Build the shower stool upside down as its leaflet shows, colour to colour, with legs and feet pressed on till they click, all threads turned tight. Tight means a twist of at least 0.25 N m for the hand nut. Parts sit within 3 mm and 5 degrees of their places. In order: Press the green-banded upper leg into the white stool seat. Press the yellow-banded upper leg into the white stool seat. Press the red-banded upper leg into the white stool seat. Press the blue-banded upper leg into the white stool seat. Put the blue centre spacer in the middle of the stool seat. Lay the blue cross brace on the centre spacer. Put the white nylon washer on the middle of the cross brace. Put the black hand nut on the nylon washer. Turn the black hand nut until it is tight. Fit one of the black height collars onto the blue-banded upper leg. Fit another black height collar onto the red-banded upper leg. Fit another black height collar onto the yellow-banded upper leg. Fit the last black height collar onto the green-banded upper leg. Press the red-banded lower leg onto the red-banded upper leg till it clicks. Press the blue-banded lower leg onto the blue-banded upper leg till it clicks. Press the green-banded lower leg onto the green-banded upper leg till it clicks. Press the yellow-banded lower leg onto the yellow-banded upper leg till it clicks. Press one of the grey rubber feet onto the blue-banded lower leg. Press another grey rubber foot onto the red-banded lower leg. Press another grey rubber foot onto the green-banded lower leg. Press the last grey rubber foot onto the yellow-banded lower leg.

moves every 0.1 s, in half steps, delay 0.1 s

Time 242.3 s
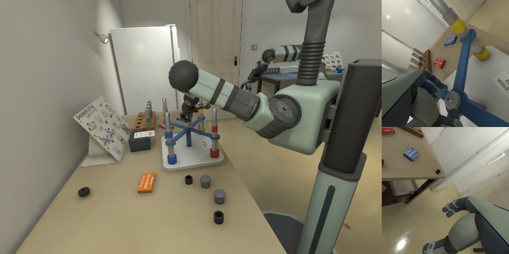C523 R588576553500600500451500587064t512500605i520577605m505577606r491534555e663515518 L493596478499600504539505408029t513489591i513432591m505463562r491466555e497522389

hold
Lt501501503i500497505m500500504
Lt501506509i502490511m499497519
Lt501514512i503484512m499478536
Lt499519509i505484507m500456537
Lt500515504i505492503m501453523
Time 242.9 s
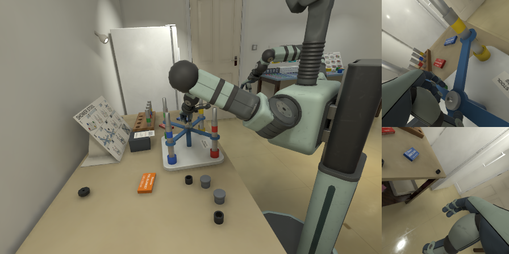C523 R588577553500600500451500587064t512500605i520577605m505577606r491534555e663515518 L492596478499600504539505408042t514495600i514422602m504460582r491466556e497522389

Lt499508500i504498501m501469507
Li502498500m501484500
hold
hold
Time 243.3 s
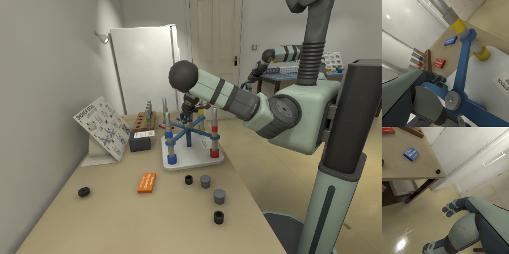C523 R588577553500600500451500587064t512500605i520577605m505577606r491534555e663515518 L492596478499600504539505408081t513510603i519412605m505414605r491466556e497522389

L481482496502494499500t500493501i500506501m500505500
L456466495503486498500t500489501i500510501m500509500
L425462492507478496500t500487501i500511501m500512500
L405470491509470496500t499494500i501509500m500511500
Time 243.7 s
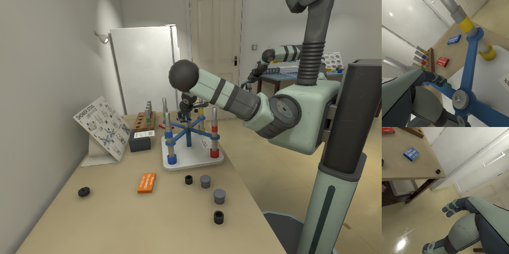C523 R588577553500600500451500587064t512500605i520577605m505577606r491534555e663515518 L488593478499600505543505410076t513504604i519417605m505415605r491466556e497521388

L391480491509466496500t499495500i501504500m500505500
L388492490508466494500i500503500m500504500e489522502
L388504490508466494500t500493500i500501500r500500499e487528509
L390512486509466496500t500499500m500501500r500501500
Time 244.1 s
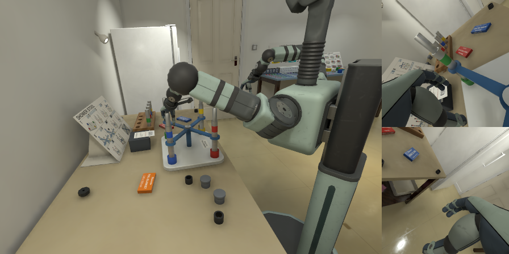C523 R588577553500600500451500587064t512500605i520577605m505577606r491534555e663515518 L467589477501599512562508422059t512496604i520425606m505425605r491466556e496524386

L397518475509464496500t500498500m500501500r500501500
L403522458511464495500t500502500i500501500
L417524435511464495500
L426522417511464498500r500499500
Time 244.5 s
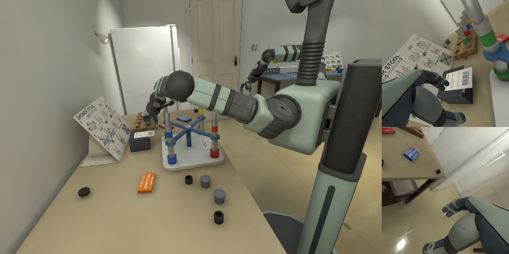C523 R588577553500600500451500587064t512500605i520577605m505577606r491534555e663515518 L445593472501598519580510441055t512494605i520426606m505426605r491467555e494529387

L435522409509464496500
L438522407509466496500
L440524405509466496500
L438522407509466496500e498532461
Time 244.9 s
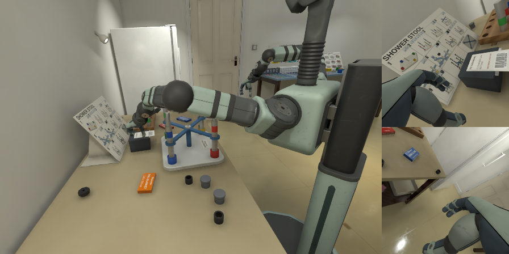C523 R588576553500600500451500587064t512500605i520577605m505577606r491534555e663515518 L430598454499597526593511464056t512495605i520426606m505427605r491466555e493534378

L438522407508466494500e498532468
L438522407508466494500
L441520410509466496500
L441524407509466496500
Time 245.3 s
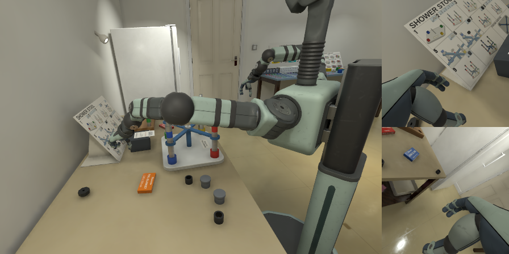C523 R588576553500600500451500587064t512500605i520577605m505577606r491534555e663515518 L417603435496595532599509488056t512495605i520426606m505427605r491466555e492540370

L438522407509466496500
L438522407508466494500
L438522407509464496500
L442524412509466496500
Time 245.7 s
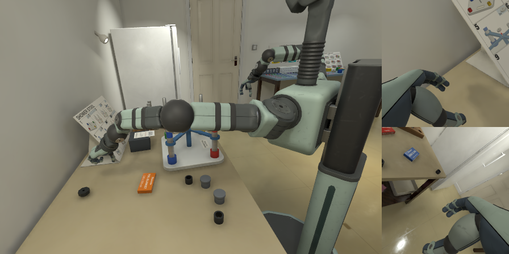C523 R588576553500600500451500587064t512500605i520577605m505577606r491534555e663515518 L403608415491593536599505513056t512495605i520426606m505427605r491466555e492544369

L446530414508468497500
L452538424507472496500
L471544452503482498500
L487542480502492499500
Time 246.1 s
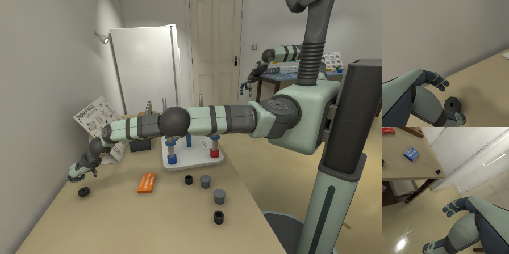C523 R588576553500600500451500587064t512500605i520577605m505577606r491534555e663515518 L391614398485591539594500535056t512495605i520426606m505427605r491466555e489552376

L498524494
L503508498
hold
hold
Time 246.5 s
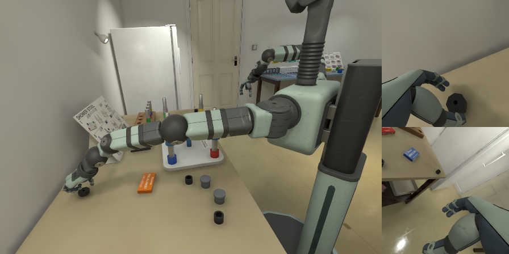C523 R588576553500600500451500587064t512500605i520577605m505577606r491534555e663515518 L389621395485591539592499539056t512495605i520426606m505427605r491466555e489558380

hold
hold
L506496501
L506494501
hold
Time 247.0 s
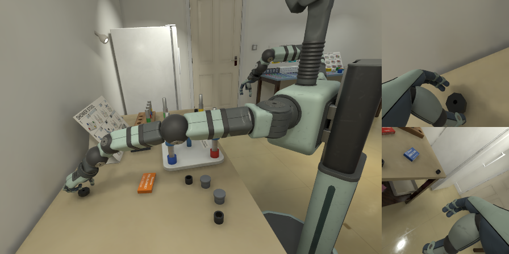C523 R588576553500600500451500587064t512500605i520577605m505577606r491534555e663515518 L390621395485591539592499538056t512495605i520426606m505427605r491466555e489558379

hold
hold
L504512502501498502500
L502526503
L504532502
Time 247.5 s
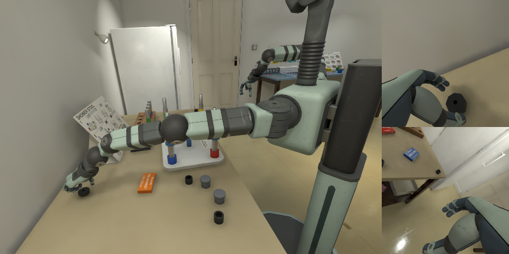C523 R588576553500600500451500587064t512500605i520577605m505577606r491534555e663515518 L390621395484591539592499539056t512495605i520426606m505427605r491466555e489558379

L503526501
L503514501
hold
hold
